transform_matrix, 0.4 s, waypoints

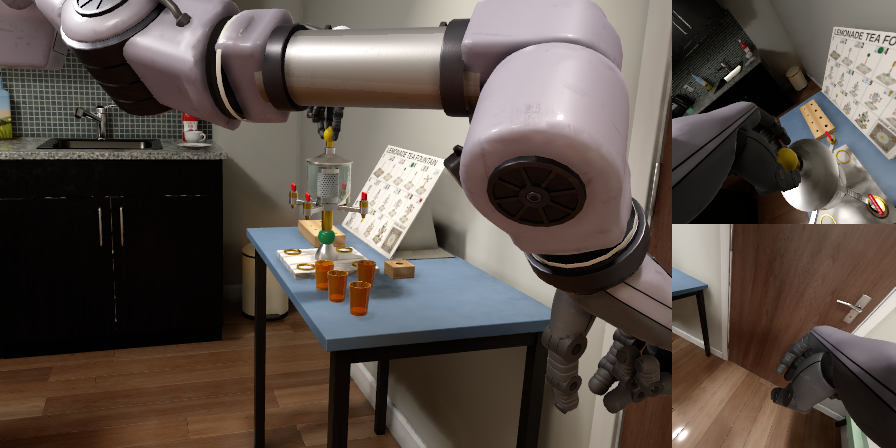R 467 -707 236, 3 26 -96, 100 2 4, 19, tips 14 30 125, 22 64 125, 5 63 125, -11 40 66, -27 38 60. L 632 403 332, 1 -1 -100, 5 -100 1, 39, tips 16 -20 125, 23 -74 126, 5 -74 126, -11 -40 66, -27 -38 60. Base. Camera 160 -1033 440, 32 92 -21, 95 -32 3
right matrix: -0.029 0.999 0.034 0.467 0.964 0.019 0.263 -0.707 0.263 0.041 -0.964 0.236; gripper: 0.019; thumb: 0.014 0.030 0.125; index: 0.022 0.064 0.125; middle: 0.005 0.063 0.125; ring: -0.011 0.040 0.066; little: -0.027 0.038 0.060
left matrix: 0.999 0.047 0.009 0.632 0.047 -0.999 -0.009 0.403 0.009 0.009 -1.000 0.332; gripper: 0.039; thumb: 0.016 -0.020 0.125; index: 0.023 -0.074 0.126; middle: 0.005 -0.074 0.126; ring: -0.011 -0.040 0.066; little: -0.027 -0.038 0.060
base: 0.000 0.000 0.000

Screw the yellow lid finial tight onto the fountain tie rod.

right matrix: -0.029 0.999 0.034 0.467 0.964 0.019 0.264 -0.707 0.263 0.041 -0.964 0.236
left matrix: 0.947 0.321 -0.001 0.630 0.321 -0.947 0.001 0.403 -0.001 -0.002 -1.000 0.333; index: 0.023 -0.075 0.126; middle: 0.005 -0.073 0.125
